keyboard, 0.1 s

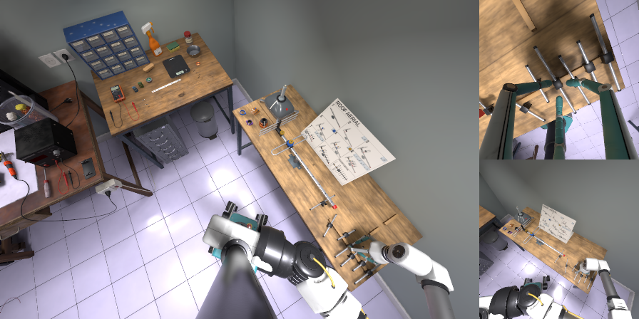R 577 966 -100, 0 100 0, -51 0 -86, 36, tips 0 -24 200, 21 12 199, -21 13 200. Base. Camera 1035, -1 93 36, 100 1 0

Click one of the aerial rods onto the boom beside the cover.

> x1
